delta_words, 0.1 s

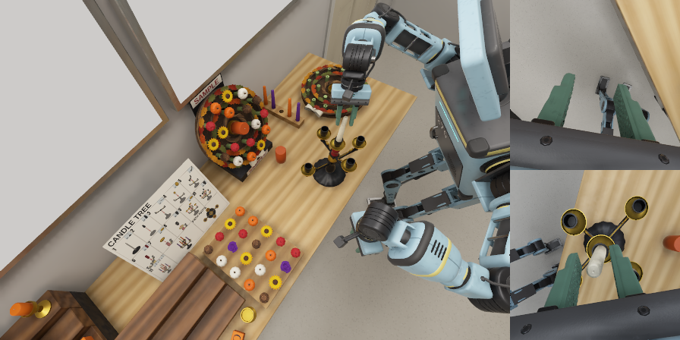R 224 731 549, -5 94 -35, -99 1 15, 32. L 226 843 179, 0 100 0, -13 0 99, 44. Base. Camera 1113, -9 88 46, 99 11 0

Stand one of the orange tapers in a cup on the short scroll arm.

R up 27 away 1 tipaway 0 L right 0 B500500500
